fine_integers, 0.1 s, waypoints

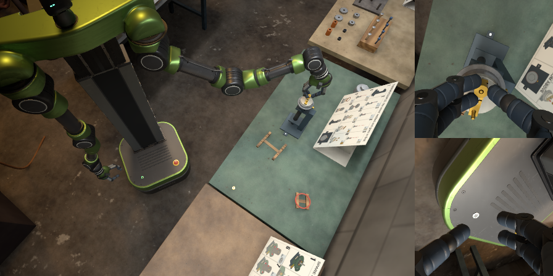R 100 -253 403, -4 54 -84, -72 57 40, 29, tips 0 -24 145, 12 23 147, -12 23 146. L 378 854 1024, 1 0 -100, 68 74 0, 7, tips 0 12 146, 12 -11 147, -12 -13 147. Base. Camera 788 142 2042, -37 15 -92, 41 91 -2
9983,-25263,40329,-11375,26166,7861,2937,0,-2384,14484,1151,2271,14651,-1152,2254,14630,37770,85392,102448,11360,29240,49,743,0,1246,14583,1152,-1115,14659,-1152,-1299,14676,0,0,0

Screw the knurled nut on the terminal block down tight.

9953,-25282,40292,-11397,26132,7894,2889,0,-2388,14480,1151,2278,14647,-1151,2261,14625,37762,85331,102215,12030,29070,23,673,0,1381,14552,1152,-615,14659,-1151,-1424,14645,20,9,4
